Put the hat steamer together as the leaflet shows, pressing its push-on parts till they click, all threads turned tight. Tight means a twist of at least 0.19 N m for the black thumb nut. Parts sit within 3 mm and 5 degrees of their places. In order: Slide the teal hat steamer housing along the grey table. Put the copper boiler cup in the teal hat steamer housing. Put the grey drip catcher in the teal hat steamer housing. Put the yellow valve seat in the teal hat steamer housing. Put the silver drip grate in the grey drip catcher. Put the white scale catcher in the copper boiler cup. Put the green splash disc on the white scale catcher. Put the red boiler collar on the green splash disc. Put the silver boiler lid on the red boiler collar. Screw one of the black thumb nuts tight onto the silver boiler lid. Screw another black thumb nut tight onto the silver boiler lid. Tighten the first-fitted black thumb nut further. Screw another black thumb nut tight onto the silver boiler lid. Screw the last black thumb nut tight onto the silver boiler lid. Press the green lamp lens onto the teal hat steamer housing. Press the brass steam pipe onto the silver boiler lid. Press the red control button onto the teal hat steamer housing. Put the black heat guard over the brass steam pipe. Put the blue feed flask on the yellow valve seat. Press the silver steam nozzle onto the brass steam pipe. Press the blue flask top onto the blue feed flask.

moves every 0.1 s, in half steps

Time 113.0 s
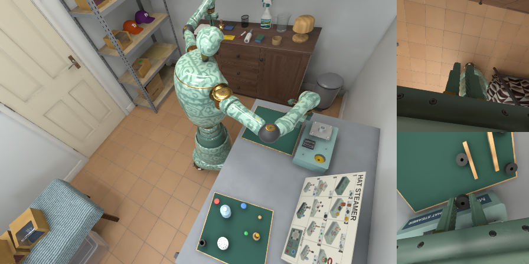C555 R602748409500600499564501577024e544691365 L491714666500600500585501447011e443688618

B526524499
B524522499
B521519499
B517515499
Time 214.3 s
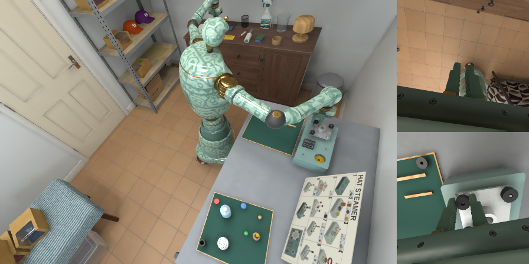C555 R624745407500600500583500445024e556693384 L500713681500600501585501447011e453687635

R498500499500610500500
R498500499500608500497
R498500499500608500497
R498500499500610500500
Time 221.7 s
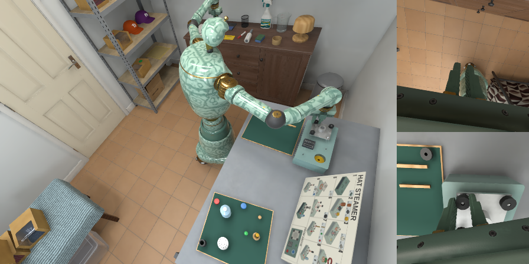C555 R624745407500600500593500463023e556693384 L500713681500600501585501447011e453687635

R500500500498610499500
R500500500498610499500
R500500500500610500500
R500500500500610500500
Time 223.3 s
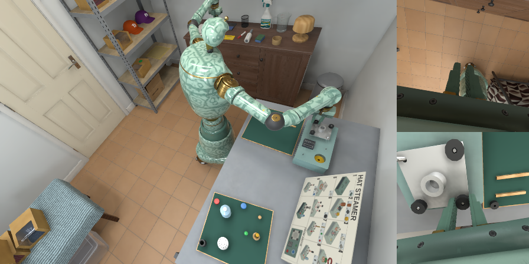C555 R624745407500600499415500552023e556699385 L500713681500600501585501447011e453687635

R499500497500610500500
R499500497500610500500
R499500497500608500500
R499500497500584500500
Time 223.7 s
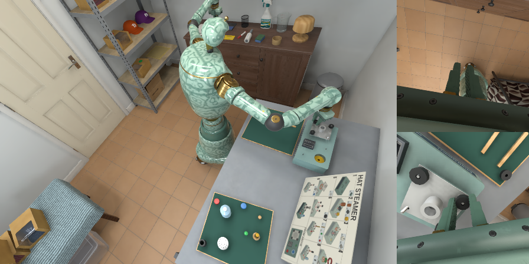C555 R624745407500600499481500598023e556701386 L500713681500600501585501447011e453687635

R498500499500540500500
hold
R499500497500502500500
R499500497500500500500
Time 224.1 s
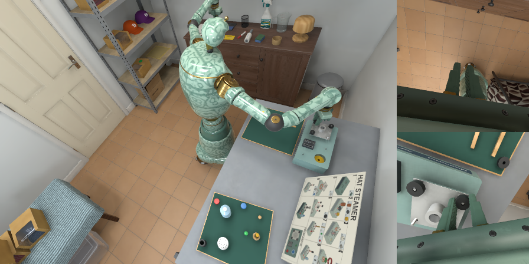C555 R624745407500600500500500600023e556702386 L500713681500600501585501447011e453687635

R499500497500498500508
hold
hold
hold
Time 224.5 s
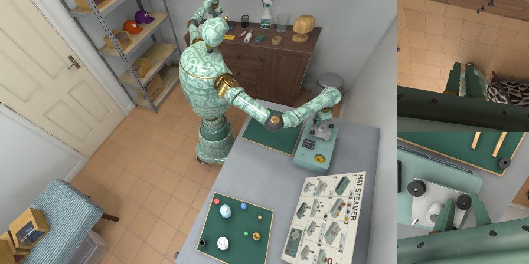C555 R624745407500600500499500600031e556702386 L500713681500600501585501447011e453687635

R499500502500476500500
R499500502500432500500
R500498500500400500500
R500498500500392500500
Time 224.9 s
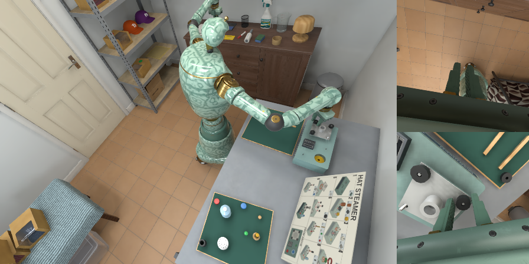C555 R624745407500600499457500590031e556700386 L500713681500600501585501447011e453687635

R498498499500390500500
R498498499500390500500
R500498500500392500500
R500500500500390500500
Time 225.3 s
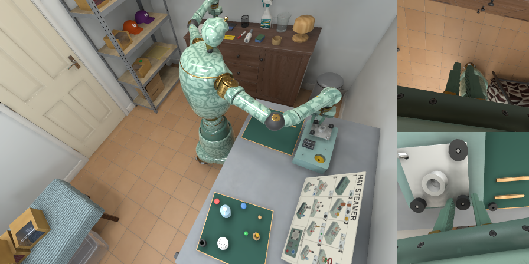C555 R624745407500600499404500529031e556698385 L500713681500600501585501447011e453687635

R500500500500390500500
R500498500500390500500
R498498499500390500500
R498500499500392500500
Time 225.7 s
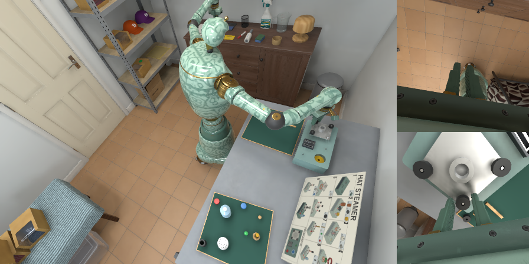C555 R624745407500600499414499448031e556696385 L500713681500600501585501447011e453687635

R500500500500392500500
R500500500500390500500
R501498498500390500500
R498498499500392500500
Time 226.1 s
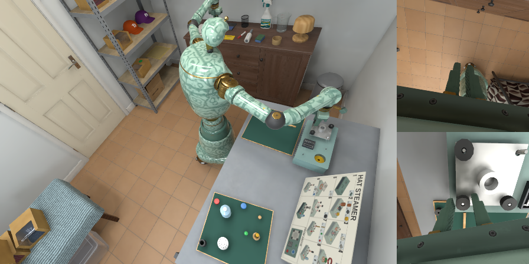C555 R624745407500600499481499402031e556694384 L500713681500600501585501447011e453687635

R498498499500390500500
R500500500500390500500
R500500500502392501500
R500498500499392502500
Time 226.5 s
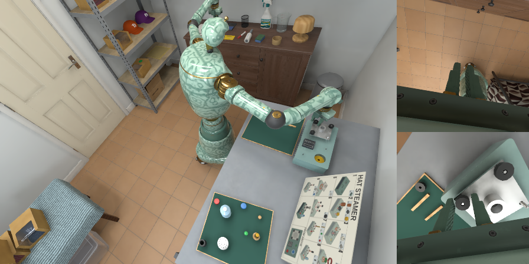C555 R624745407500600500559500420031e556693384 L500713681500600501585501447011e453687635

R498498499500392500500
R498500499500390500500
R500500500500390500500
R500498500500392500500
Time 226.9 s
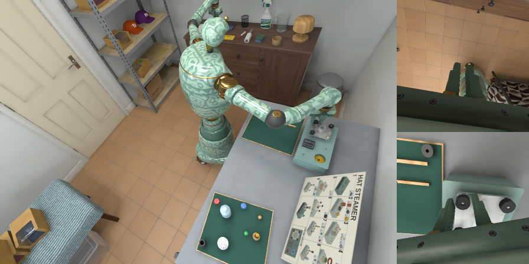C555 R624745407500600499599500489031e556692384 L500713681500600501585501447011e453687635

R500498500502390501500
R498500499499390502500
R500498500500392500500
R500498500500390500500
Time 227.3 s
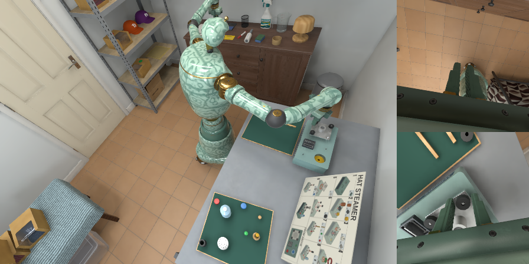C555 R624745407500600499575500566031e556691384 L500713681500600501585501447011e453687635

R500500500500416500500
R500500500500458500500
hold
hold
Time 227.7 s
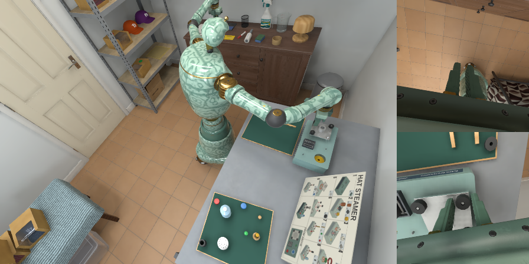C555 R624745407500600499544500590031e556690384 L500713681500600501585501447011e453687635

R498498499500502500490
hold
hold
hold
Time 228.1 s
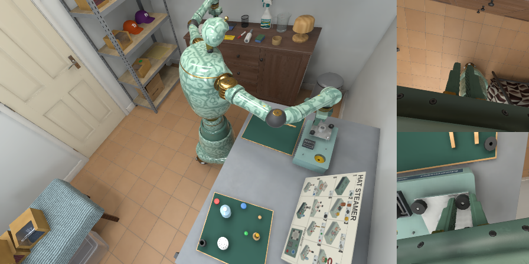C555 R624745407500600499544500590024e556690384 L500713681500600501585501447011e453687635

R498500499500524500500
R498500499500568500500
R498500499500600500500
R498500499500608500500
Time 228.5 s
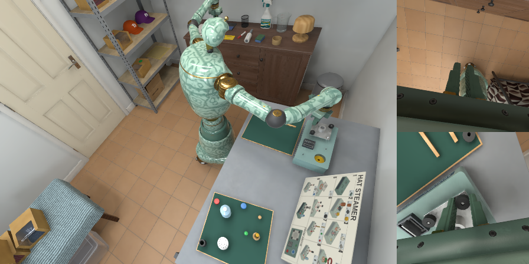C555 R624745407500600499584500554024e556691384 L500713681500600501585501447011e453687635

R498500499500608500500
R500500500500610500500
R500500500500610500500
R500500500500608500500
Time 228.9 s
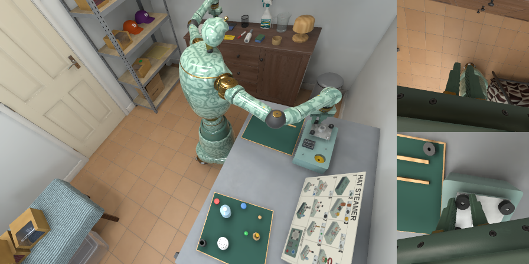C555 R624745407500600499597500474024e556692384 L500713681500600501585501447011e453687635

R500500500500610500500
R500500500500610500500
R500500500500610500500
R500500500500608500500
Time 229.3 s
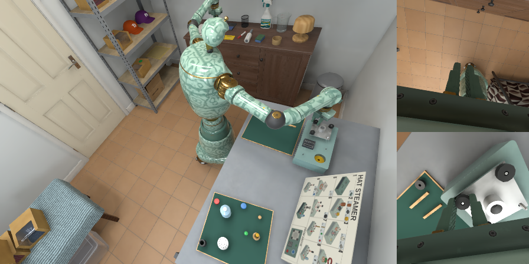C555 R624745407500600500546500411024e556694384 L500713681500600501585501447011e453687635

R500500500500608500500
R501500498500610500500
R501500498500610500500
R501500498498608499500
